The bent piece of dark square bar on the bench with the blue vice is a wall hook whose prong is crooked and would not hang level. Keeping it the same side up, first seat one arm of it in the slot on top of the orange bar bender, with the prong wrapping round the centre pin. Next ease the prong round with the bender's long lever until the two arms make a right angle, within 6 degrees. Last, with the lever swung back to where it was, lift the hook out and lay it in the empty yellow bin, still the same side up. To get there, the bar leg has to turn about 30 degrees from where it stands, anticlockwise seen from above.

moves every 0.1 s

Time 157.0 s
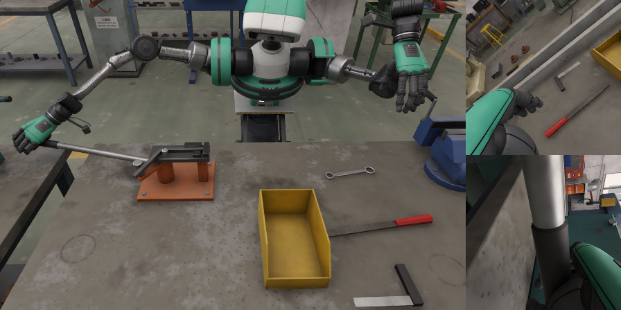C539 R318663456428569502483485403016t520529623i520558623m504561623r488561622l472563609e415599525 L605595426499600500499500600096t515512623i521394624m504394625r487393622l472396602e635614490

hold
hold
Ri500499500
hold
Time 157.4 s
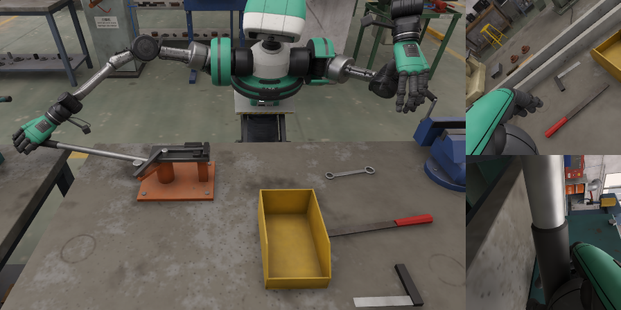C539 R318663456428569502483485403016t520529623i520558623m504561623r488561622l472563609e415599525 L605595426499600500499500600096t515512623i521394624m504394625r487393622l472396602e635614490

hold
hold
hold
Ri500501500
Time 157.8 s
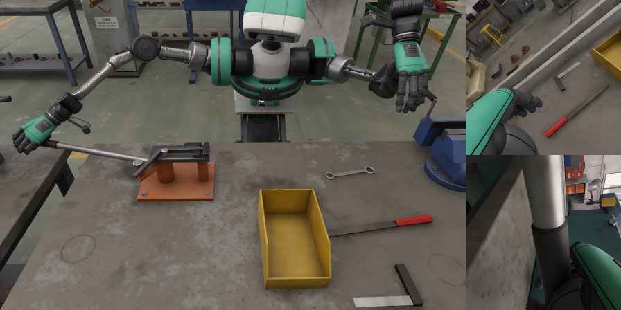C539 R318664456428569502483485403015t519529623i520558623m504561623r488561622l472563609e415599525 L605595426500600500499500600096t515512623i521394624m504394625r487393622l472396602e635614490

Rt497514497
Rm500501500
hold
Rt497515497
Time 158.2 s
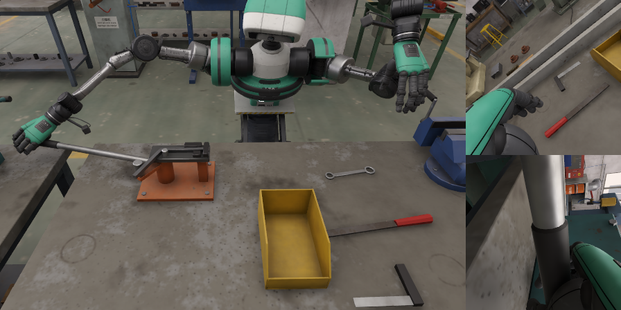C539 R318664456428569502483486403016t519529623i520559623m504562623r488561622l472563609e416599525 L605595426500600500499500600096t515512623i521394624m504394625r487393622l472396602e635614490

Rt498516496i500499499m500499500
Rt498517496i500498499
Rt498517496
R501503491t498517496
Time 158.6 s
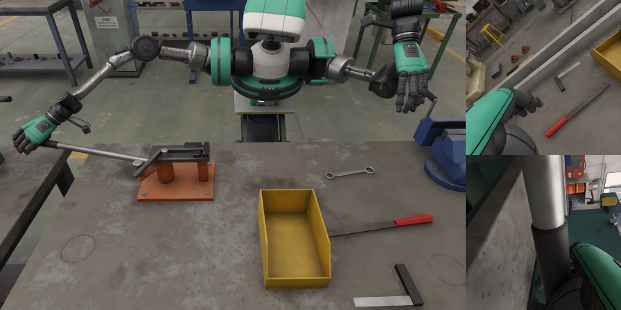C539 R318664456428570503483486403013t519530623i520557622m504561623r488561622l472563609e416598524 L605595426500600500499500600096t515512623i521394624m504394625r487393622l472396602e635614490

hold
hold
Rt498515496i500501500
Rt498514497i500501501
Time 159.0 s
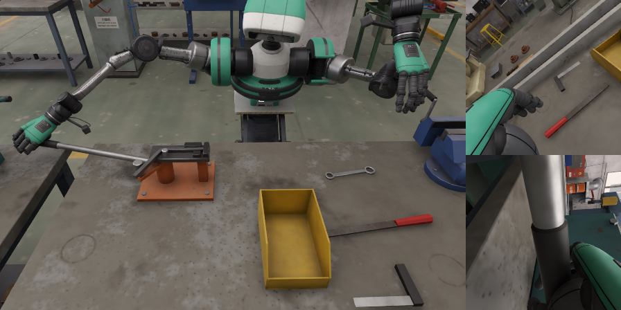C539 R318664456429570503482486403013t519531623i520557622m504561623r488561622l472563609e416598524 L605595426500600500499500600096t515512623i521394624m504394625r487393622l472396602e635614490

Rt498513497
hold
Rt498513497i500501500m500501500
Rt497511498m500501501
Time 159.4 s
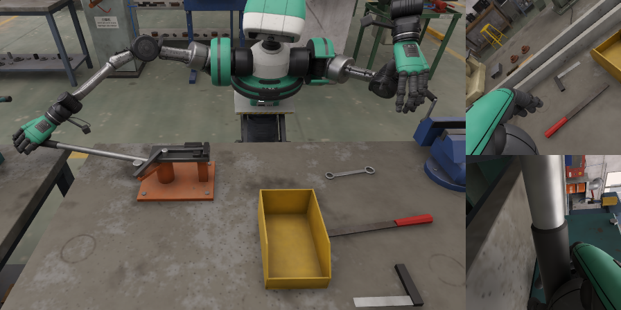C539 R318664456429570503482486403014t519530623i520558623m504561623r488561622l472563609e416598524 L605595426500600500499500600096t515512623i521394624m504394625r487393622l472396602e635614490

Ri500502500
R501503490i500501500
hold
hold
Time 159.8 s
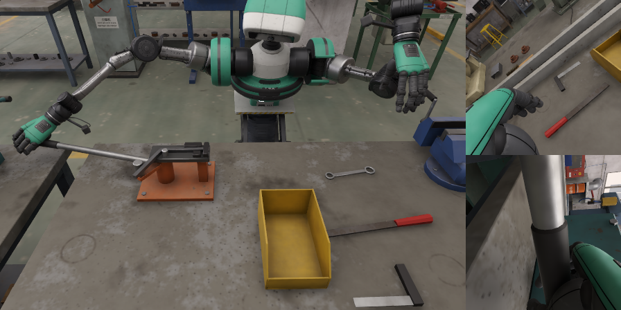C539 R318664456428570503483486403017t519529623i520559623m504562624r488561622l472563609e416598523 L605595426500600500499500600096t515512623i521394624m504394625r487393622l472396602e635614490

R501503491503504500500t498513497
Rt498514497i500499500
R501503491
Rt498515497i500499500
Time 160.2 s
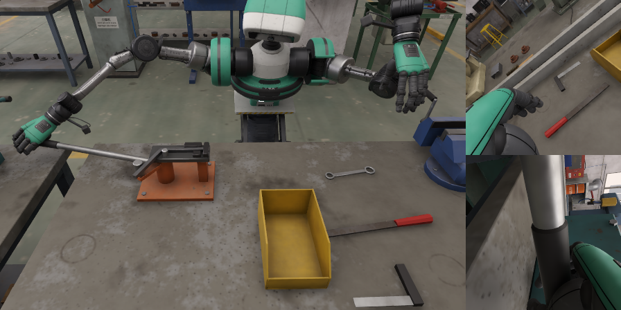C539 R318664456428570502483486402016t519529623i520559623m504562624r488561622l472563609e416598524 L605595426500600500499500600096t515512623i521394624m504394625r487393622l472396602e635614490

hold
Rt498514497
Rt498513497
Ri500501500
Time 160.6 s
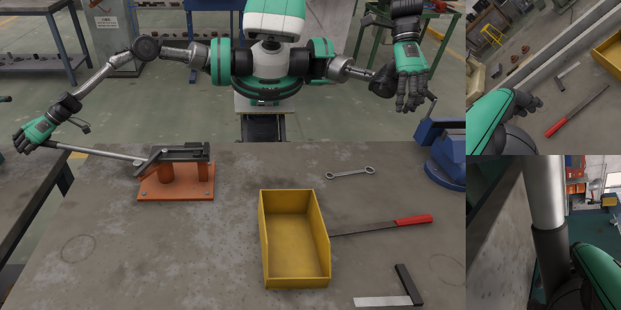C539 R318664456428570503483486403016t519529623i520558623m504562624r488561622l472563609e416598524 L605595426500600500499500600096t515512623i521394624m504394625r487393622l472396602e635614490

Rt498512498
R501503490
hold
Rt498513497
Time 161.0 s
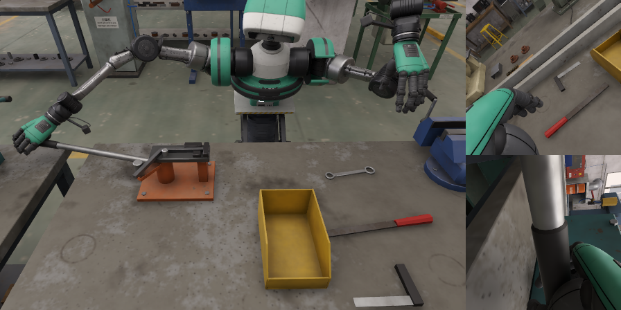C539 R318664456429570503483486402017t518529623i520559623m504562624r488561622l472563609e416598523 L605595426500600500499500600096t515512623i521394624m504394625r487393622l472396602e635614490

hold
hold
hold
Rt498513497i500499500
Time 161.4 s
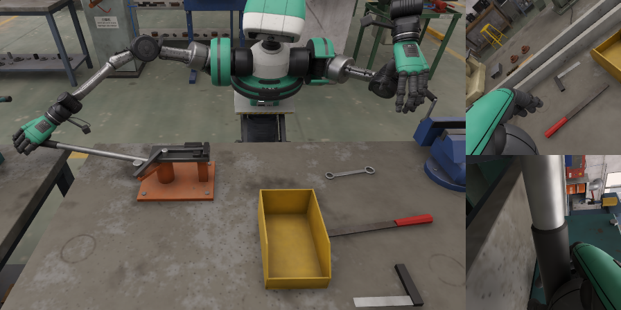C539 R318664456429570503483486403016t518529623i520559623m504562624r488561622l472563609e416598523 L605595426500600500499500600096t515512623i521394624m504394625r487393622l472396602e635614490

Rt498514497
hold
hold
Rt499513497
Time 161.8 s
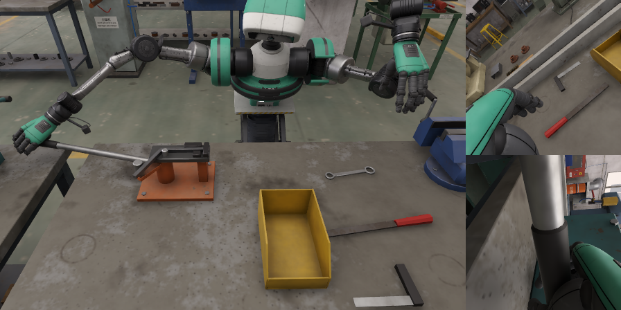C539 R319664456429570503482486403015t518530623i520558623m504562624r488561622l472563609e417597523 L605595426500600500499500600096t515512623i521394624m504394625r487393622l472396602e635614490

Rt499512498i500501501
Rt499511498
Rt499510498i500501500
Rt497499501i501505501m500503501r500504500l501504500
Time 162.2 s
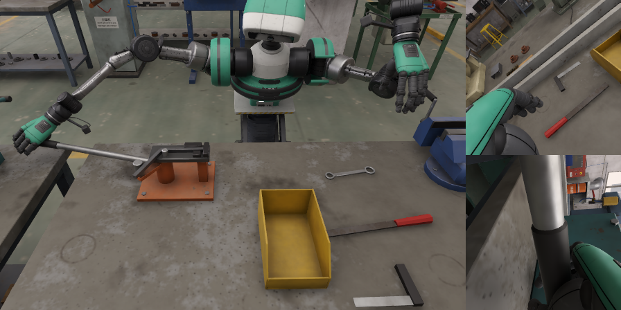C539 R319664456429570503482486403016t517530623i520559624m504562624r488561622l472563609e417597522 L605595426500600500499500600096t515512623i521394624m504394625r487393622l472396602e635614490

hold
R500502490t497501501
Rl500501500
Rt500508500
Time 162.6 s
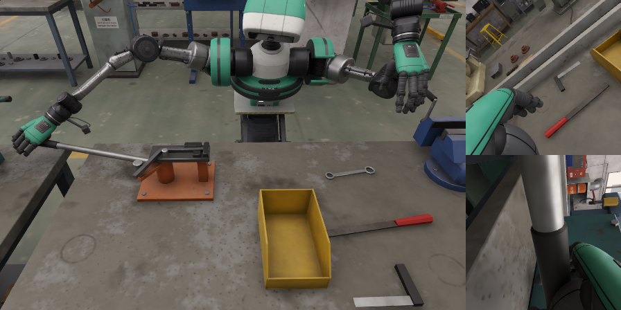C539 R319664456429570503483487402028t514521625i521564625m504565625r488565622l473567609e417597522 L605595426500600500499500600096t515512623i521394624m504394625r487393622l472396602e635614490

Rt500511500
Rt501513499
Rt501514499
Rt502515499
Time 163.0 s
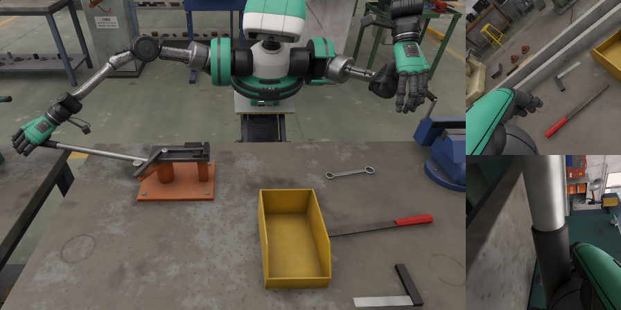C539 R318664456428570503483486402027t514522625i521564625m504565625r488565622l473567609e417598523 L605595426500600500499500600096t515512623i521394624m504394625r487393622l472396602e635614490

Rt502516498
Rt501517498
Rt501518497
Rt500519497
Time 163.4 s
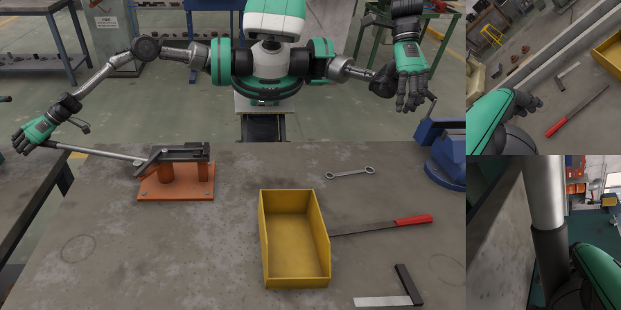C539 R318663456428569503483486402026t515523625i521564625m504565625r488565622l473567609e416598523 L605595426500600500499500600096t515512623i521394624m504394625r487393622l472396602e635614490

Rt500519497
Rt500520497
Rt500520496
Rt500521496
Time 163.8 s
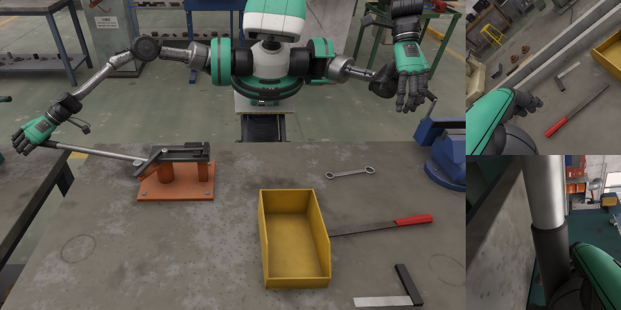C539 R318663456428569503482486403024t516525625i521564625m504565625r488565622l473567609e416598524 L605595426500600500499500600096t515512623i521394624m504394625r487393622l472396602e635614490

hold
Rt500521496
hold
Rt500522495
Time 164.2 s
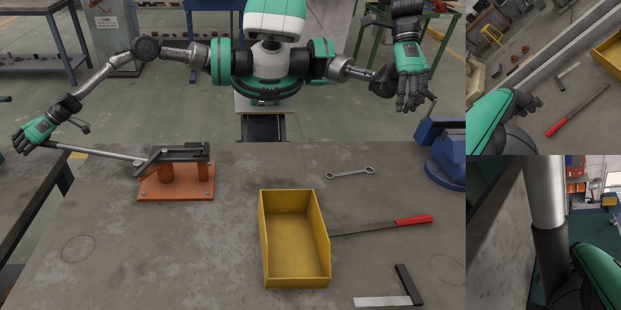C539 R318663456428569503482486403023t516526625i521564625m504565625r488565622l473567609e416598524 L605595426499600500499500600096t515512623i521394624m504394625r487393622l472396602e635614490

Rt499522495
Rt499522495
R501503489t499522495
hold
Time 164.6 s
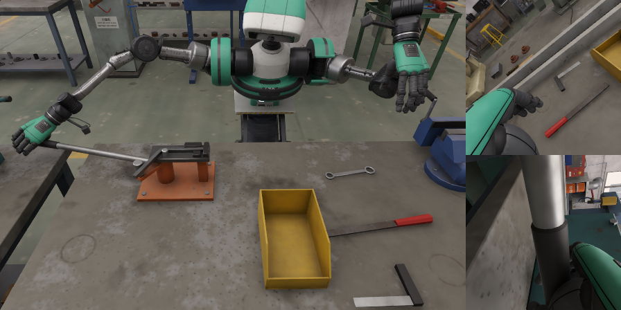C539 R318663456428569503482486403022t516527625i521564625m504565625r488565622l473567609e416598523 L605595427500600499499501600096t515512623i521394624m504394625r487393622l472396602e635614490

Rt499523494
R502503489502503499500
Rt498523494
Rt498523494
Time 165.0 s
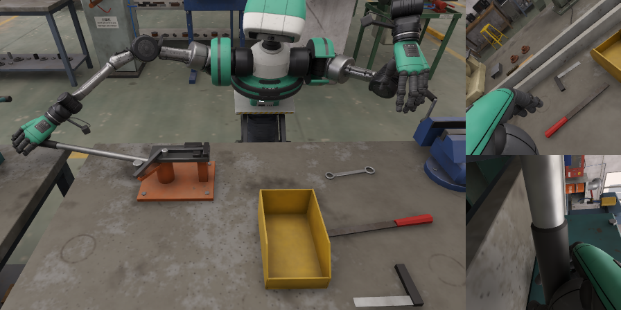C539 R318663456428569503482486403021t516528624i521564625m504565625r488565622l473567609e416599524 L605594427500600499499501600096t515512623i521394624m504394625r487393622l472396602e635614490

hold
Rt498523494
hold
Rt498523494
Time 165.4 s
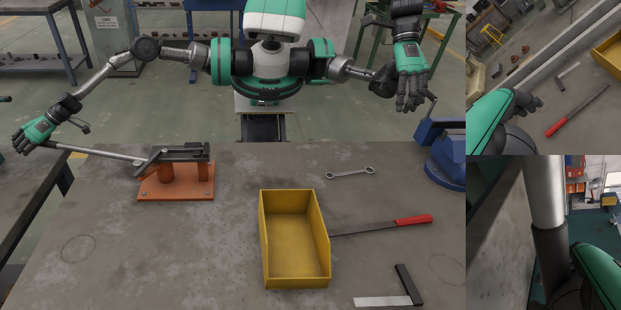C539 R318663456428569503482486403021t516528624i521564625m504565625r488565622l473567609e416598524 L605595426500600499499501600096t515512623i521394624m504394625r487393622l472396602e635614490

R501503489
Rt498523494
hold
R501503488t497523494
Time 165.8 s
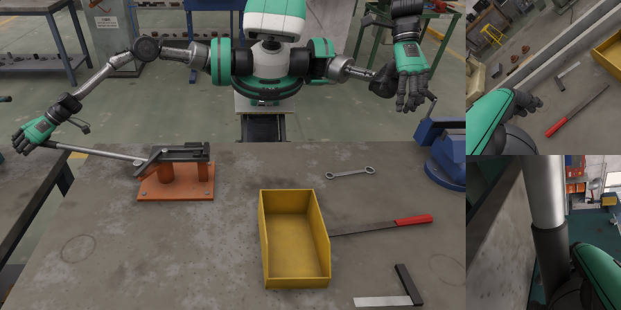C539 R318664456428569503482486403021t516528624i521564625m504565625r488565622l473567609e416598523 L605595426499600499499501600096t515512623i521394624m504394625r487393622l472396602e635614490

hold
hold
hold
Rt497523495
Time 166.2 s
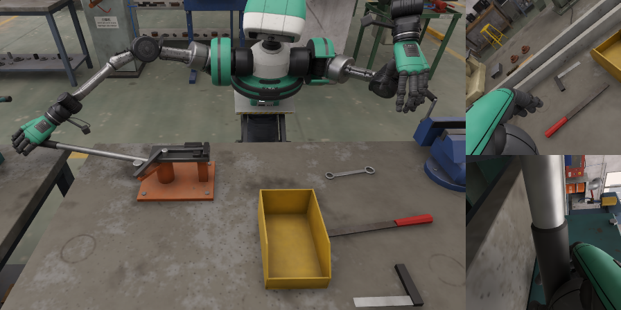C539 R318664456428569503482486403021t515528624i521564625m504565625r488565622l473567609e416598523 L605595427499600499499501600096t515512623i521394624m504394625r487393622l472396602e635614490

hold
hold
hold
hold
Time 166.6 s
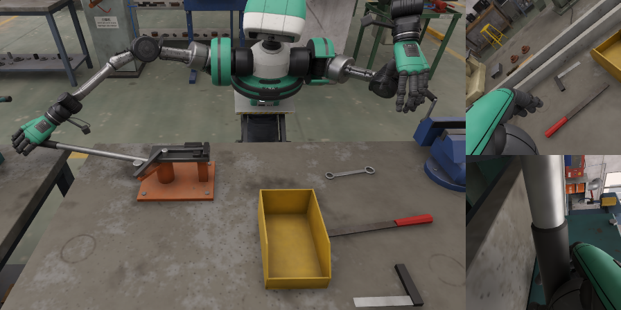C539 R318663456428569503483486403023t515527625i521564625m504565625r488565622l473567609e416599523 L605594427499600499499501600096t515512623i521394624m504394625r487393622l472396602e635614490

Rt498525493
Rt498526493
hold
hold
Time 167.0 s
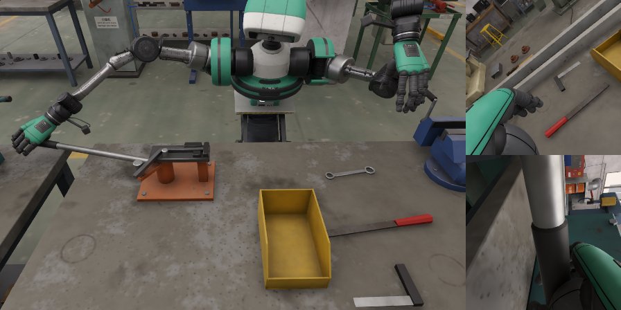C539 R318663456428569503483486403021t515528625i521564625m504565625r488565622l473567609e416599523 L605595427499600499499501600096t515512623i521394624m504394625r487393622l472396602e635614490

hold
Rt498525493
hold
hold
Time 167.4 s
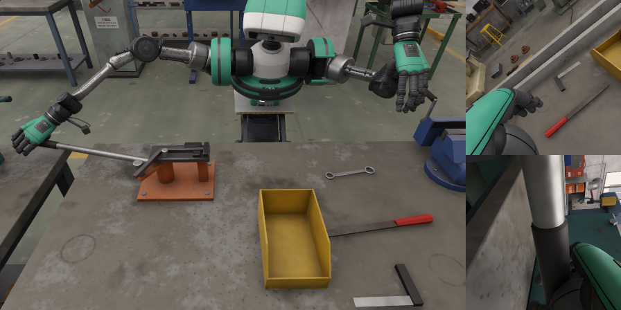C539 R318664456428569503482486403021t515528624i521564625m504565625r488565622l473567609e416599523 L605595427499600499499501600096t515512623i521394624m504394625r487393622l472396602e635614490

Rt498525493
hold
hold
Rt497525493
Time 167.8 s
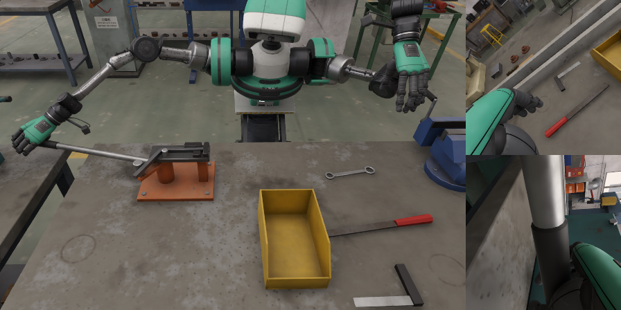C539 R318664456428569503482486403021t515529624i521564625m504565625r488565622l473567609e416599523 L605595427499600499499501600096t515512623i521394624m504394625r487393622l472396602e635614490

hold
hold
hold
hold
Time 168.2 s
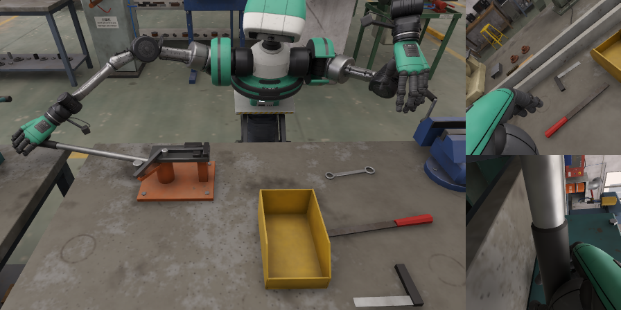C539 R318664456428570503482486403020t515529624i521564625m504565625r488565622l473567609e416599523 L605595427499600499499501600096t515512623i521394624m504394625r487393622l472396602e635614490

hold
hold
Rt498525493
hold
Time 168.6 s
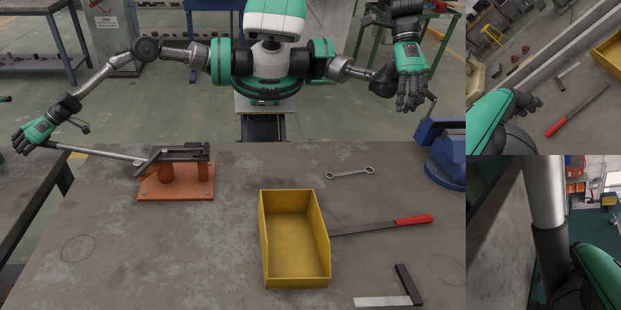C539 R318664456428570503482486403020t515529624i521564625m504565625r488565622l473567609e416598523 L605595427499600499499501600096t515512623i521394624m504394625r487393622l472396602e635614490

hold
R501503488503502500500
hold
hold
